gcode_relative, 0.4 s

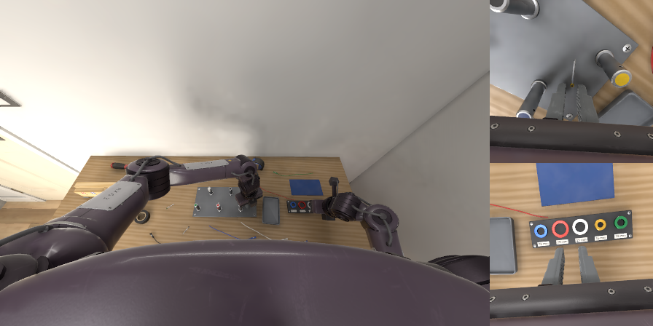R 334 -296 114, 29 0 -96, -3 -100 -1, 19. L 376 -21 22, -6 -2 -100, 46 -89 0, 15. Base. Head 0 57. Camera 124 -1 784, 54 0 -84, 0 -100 0

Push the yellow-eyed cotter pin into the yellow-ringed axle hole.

T2 G91 G1 X-0.6 Y-0.6 Z-2.7 A1.2 B-2.3 C0.1 S0.3
